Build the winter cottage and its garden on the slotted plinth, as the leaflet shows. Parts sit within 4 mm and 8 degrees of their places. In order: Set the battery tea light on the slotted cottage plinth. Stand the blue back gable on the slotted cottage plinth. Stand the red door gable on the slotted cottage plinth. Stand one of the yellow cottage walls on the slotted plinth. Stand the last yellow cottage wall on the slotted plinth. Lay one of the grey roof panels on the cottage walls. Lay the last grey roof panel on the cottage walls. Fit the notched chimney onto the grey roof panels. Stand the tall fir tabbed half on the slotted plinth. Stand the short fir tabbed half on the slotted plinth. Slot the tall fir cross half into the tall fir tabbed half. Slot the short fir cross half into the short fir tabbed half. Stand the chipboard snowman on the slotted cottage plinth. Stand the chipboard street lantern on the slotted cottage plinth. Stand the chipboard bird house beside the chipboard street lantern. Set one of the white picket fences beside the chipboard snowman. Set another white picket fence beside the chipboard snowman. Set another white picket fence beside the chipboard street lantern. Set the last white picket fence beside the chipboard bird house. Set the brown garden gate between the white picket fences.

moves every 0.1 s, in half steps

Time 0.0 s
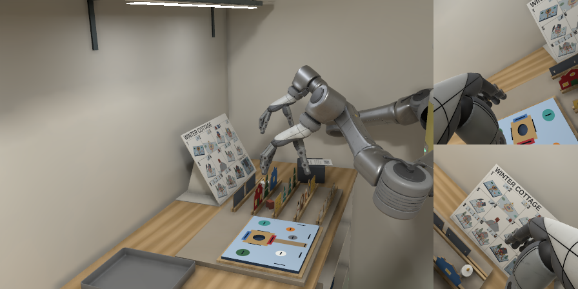C516 R555605665500600500402500520104t509490633i525612635m507613635r489613631e627611710 L545606551500600500598500480104t509510633i525388635m506387635r489387631e596591467

R502498500 L502498500
Ri499500500m500498500
Ri497500500m499479498r500489501
Ri494500500m498453484r499455493
Ri493500499m500443458r499437468
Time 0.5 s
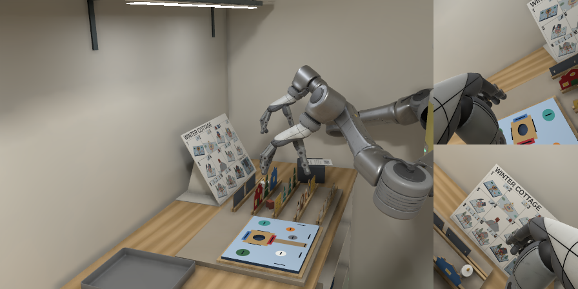C516 R555605665500600500402500520093t509490633i521612635m505586631r488594632e627611710 L545606551500600500598500480104t509510633i525388635m506387635r489387631e596591467

Rm501460455r500449443
Rm502484469r500478451
Rr501496478
Rm500499493r501500493
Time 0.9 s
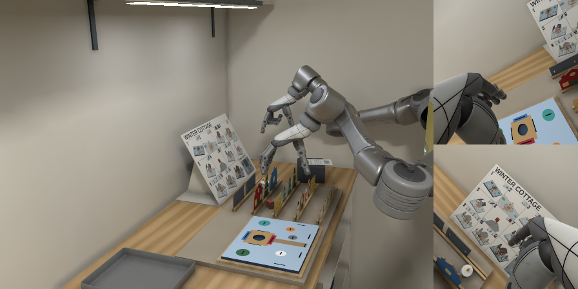C516 R555605665500600500402500520074t509490633i517612634m507547585r488543574e627611710 L545606551500600500598500480104t509510633i525388635m506387635r489387631e596591467

Rm500500495
hold
R502492501 L502492501
R502484501e500486500 L502482501e497488503
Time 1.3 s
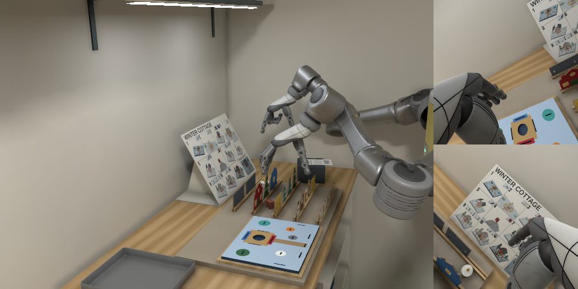C516 R555605665500600500402500520074t509490633i517612634m507547581r489543572e627610710 L545606551500600500598500480104t509510633i525388635m506387635r489387631e596591467

R504472501e502474500 L502472501e499474502
R504462499e502464500 L504462499e499464502
R504452499e498456499 L504454499e499460502
R502446500e495452497 L502444500e495454505
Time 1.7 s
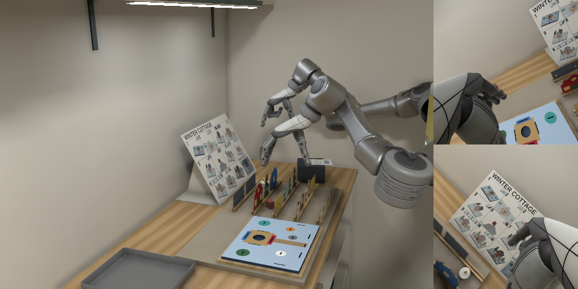C516 R555597665500600500402500520074t509490633i517612634m507547580r489543572e627603710 L545599551500600500598500480104t509510633i525388635m506387635r489387631e596583467

R502444501e495450497 L502442501e495450505
R502450501e498454499 L502450501e497454503
R502454501e498458500 L502456501e499460502
R502462500e500464500 L502462500e499466502
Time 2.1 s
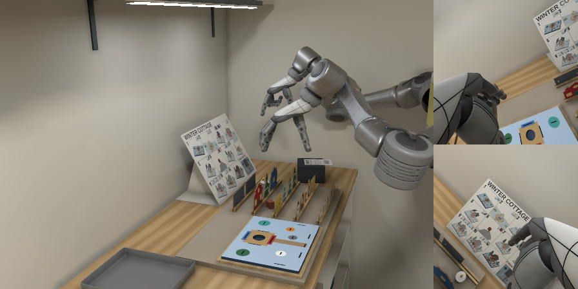C516 R555587665500600500402500520074t509490633i517612634m507547580r489543572e626593710 L545588551500600500598500480104t509510633i525388635m506387635r489387631e596573467

R502462500e500464498 L502460500e499466502
R502462500e500462498 L502460501e499464502
R502456500e500458498 L504456501e497460503
R504456501e500458500 L504456501e499460502
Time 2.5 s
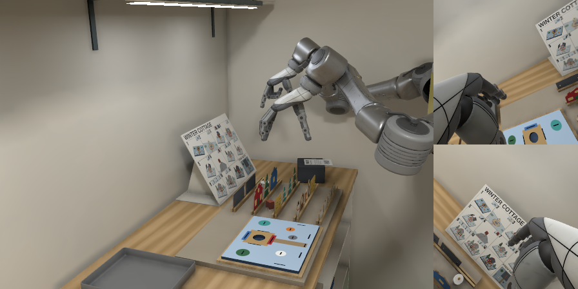C516 R554578665500600500402500520074t509490633i517612634m507547580r489543572e626584710 L545579551500600500598500480104t509510633i525388635m506387635r489387631e596565467

R504454501e500458498 L502454500e497460503
R502456501e500458498 L502456500e497460503
R502456500e500456498 L502456501e499458502
R502454500e500456500 L502454501e499458502
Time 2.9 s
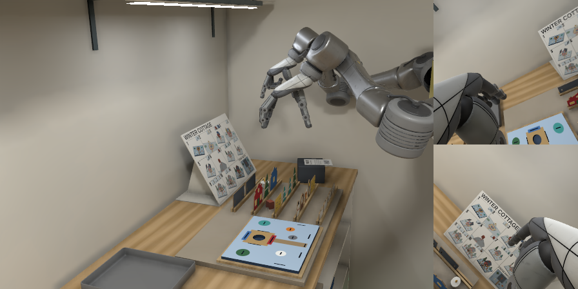C516 R555570665500600500402500520074t509490633i517612634m507547580r489543572e627575710 L545571551500600500598500480104t509510633i525388635m506387635r489387631e596555467

R504452499e498454499 L502450500e497456503
R504456501e500458498 L504456499e499460502
R502458501e500460498 L504458501e499460502
R502456500e500458498 L502456501e497460503
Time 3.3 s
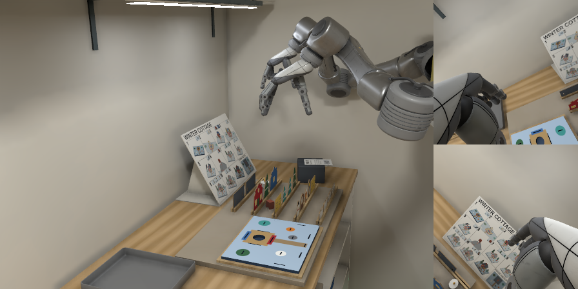C516 R555560665500600500402500520074t509490633i517612634m507547580r489543572e627566710 L545561551500600500598500480104t509510633i525388635m506387635r489387631e596546467

R502458500e500458500 L502458500e499462502
R504468499e504466501 L502470500e500468502
R504480501 L504482501
L504490501
